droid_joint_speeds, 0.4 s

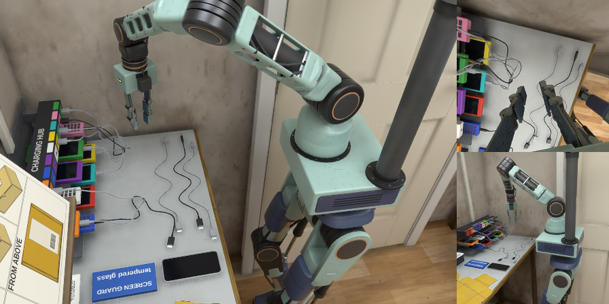R joints -15 49 -61 103 50 57 -6, 474 -237 178, 3 -4 -100, -86 -51 0, 30. Torso joints 434. Base. Camera 416 746 929, -15 -73 -67, -98 17 3

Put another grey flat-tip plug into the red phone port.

[0.42, 0.34, 0.10, 0.03, 0.40, -0.07, 0.28, 0.78, -0.001, 0.000, 0.000, 0.000]
